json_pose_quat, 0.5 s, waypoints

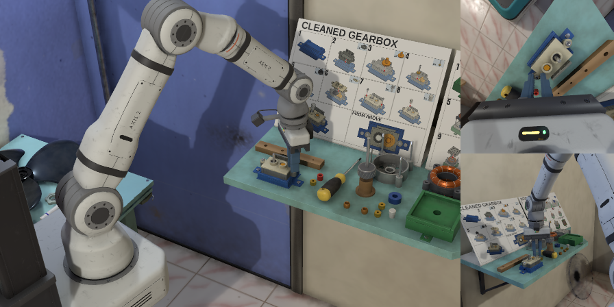R 558 -140 53, -1 0 -100, 57 82 0, 13. Camera -559 -1036 1108, 58 58 -58, 68 -73 -5
{"arm": {"position": [0.558, -0.140, 0.053], "rotation": [0.003, -0.298, -0.955, 0.000], "gripper": 0.013}}

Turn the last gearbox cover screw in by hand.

{"arm": {"position": [0.557, -0.140, 0.053], "rotation": [0.003, -0.239, -0.971, 0.000], "gripper": 0.000}}
